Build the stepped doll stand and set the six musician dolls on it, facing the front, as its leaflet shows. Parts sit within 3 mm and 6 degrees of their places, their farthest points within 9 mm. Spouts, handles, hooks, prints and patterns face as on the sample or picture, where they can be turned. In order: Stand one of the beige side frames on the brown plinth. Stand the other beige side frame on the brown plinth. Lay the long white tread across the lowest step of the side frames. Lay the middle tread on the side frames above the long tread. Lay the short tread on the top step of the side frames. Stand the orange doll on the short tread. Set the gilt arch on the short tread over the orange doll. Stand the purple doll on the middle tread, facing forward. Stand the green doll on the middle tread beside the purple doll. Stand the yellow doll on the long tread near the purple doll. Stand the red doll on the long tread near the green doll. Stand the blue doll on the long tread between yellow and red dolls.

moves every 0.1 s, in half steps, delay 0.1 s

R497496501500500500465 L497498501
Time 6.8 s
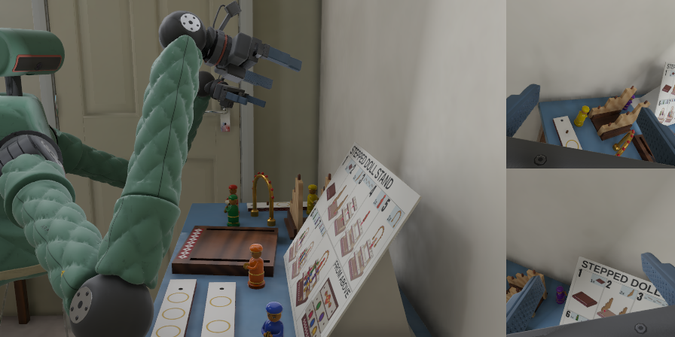C512 R517507503588536530542468415110e446586415 L505533650582526448451485414110e403619727

R496488505499502502500
R498474510500504504500
R498470512
R498478512501502503500
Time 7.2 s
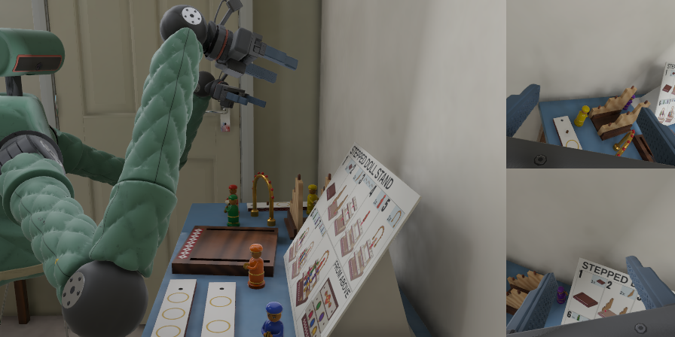C512 R517503505588538528541469414075e444576411 L505533650582526448451485414110e403619727

R500490511501502503500
R500494511
R498492512500502500500
R497490514
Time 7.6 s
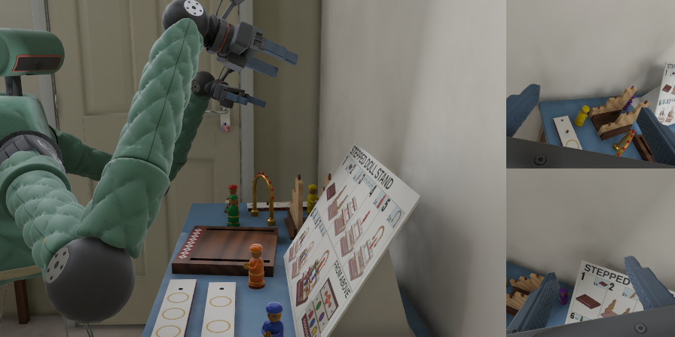C512 R518502507588539527540470413075e441568408 L505534650582526448451485414110e403619727

R497490514499502502500
R498492510501502503500
R498494506501502503500e486470491
R500496506e511496506 Le501502496
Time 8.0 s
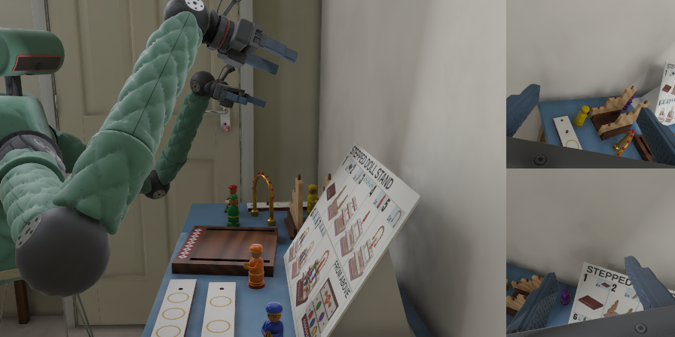C512 R518501509588540526539471413075e435557404 L504533650582526448451485414110e403619727

R501496509501502503500e523504513 Le503504497
R500492511e529504515 L497498501e503504499
R497488514e537508520 Le503502497
R497490514499502502500e542512520
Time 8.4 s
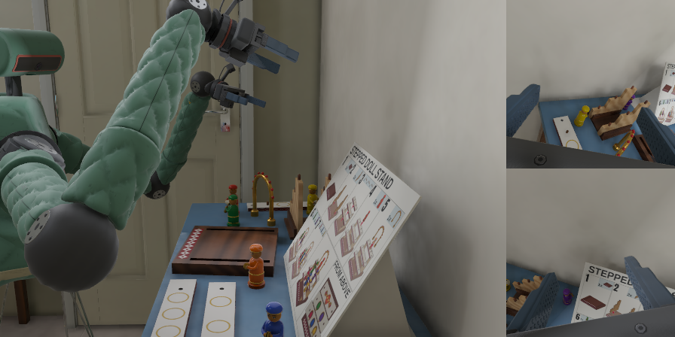C512 R519500511588541525538472412075e439557407 L505533650582526448451485414110e403619727

R498492512
R500492513501502503500
R505494527502504505500
R509494550502506507500
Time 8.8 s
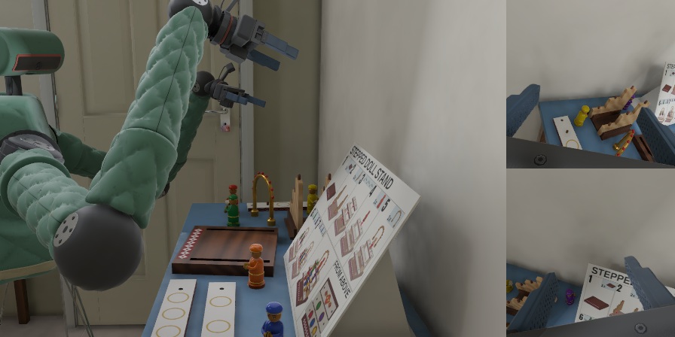C512 R519499515587543524537473411075e449561413 L504533650582526449451485414110e403619727

R511494568502508507500
R512502581503510510500
R514516593503514514500e594492591
R514536593505516515500e558470561
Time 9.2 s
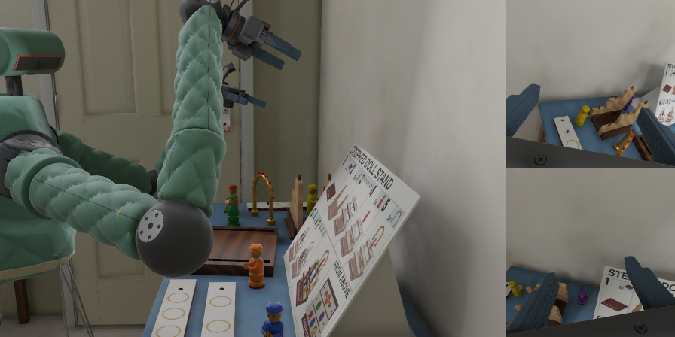C512 R523502534584551517532478408075e472562433 L505534650582526448451485414110e403619727

R512560586507516515500e536472541
R509582567507516515500e517486517
R507596550507514515500e508510507
R504606536507514515500e506530507
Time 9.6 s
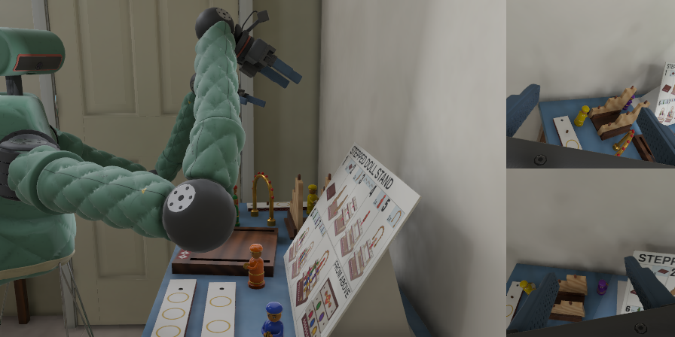C512 R525517546580559511524485404075e476558438 L504533650582526448451485414110e403619727

R502610529508512514500e503542508
R500610528506512513500e503546503
R499608525506512513500
R499610525508512514500
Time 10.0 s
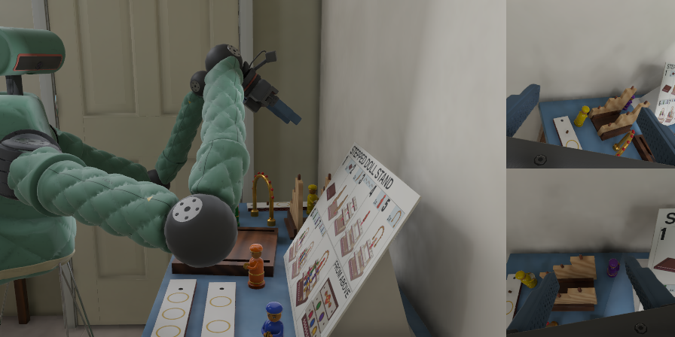C512 R526545553574567506515493401075e477566439 L505533650582526448451485414110e403619727

R503610527508514514500
R502606524506514513500
R500598523506512513500
R499582521505508510500
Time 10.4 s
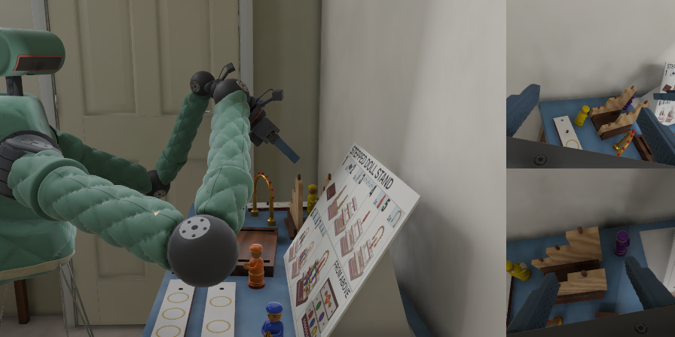C512 R527565557569573503506498400075e477575441 L505533650582526448451485414110e404619727

R498556516504506506500
R498530510503504503500
R497510503
hold
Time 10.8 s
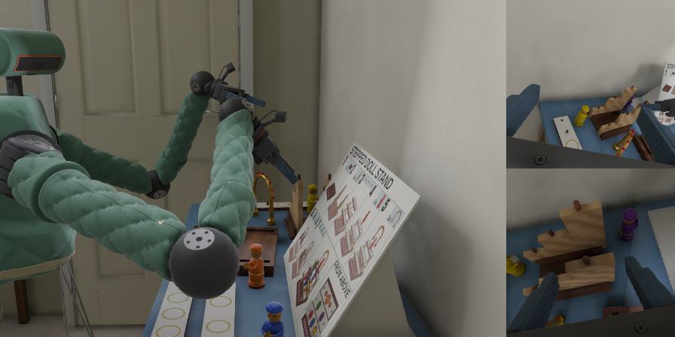C512 R527574559566575502503500400075e477579442 L505533650582526448451485414110e404619727

hold
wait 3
R497492503
hold
hold
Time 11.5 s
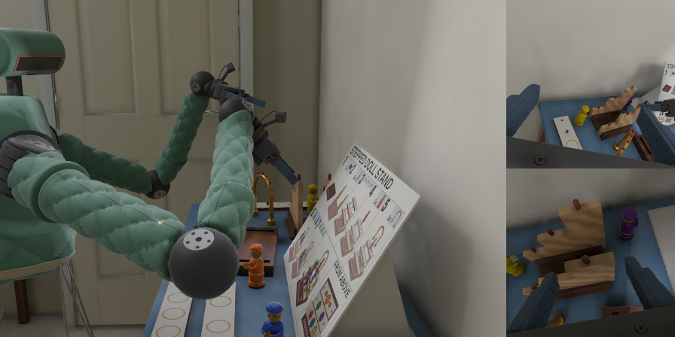C512 R527573559566575502503500400075e477579443 L505533650582526448451485414110e404619727

hold
R502508501e499502502
R508520501e497506497
R515536499499502502500
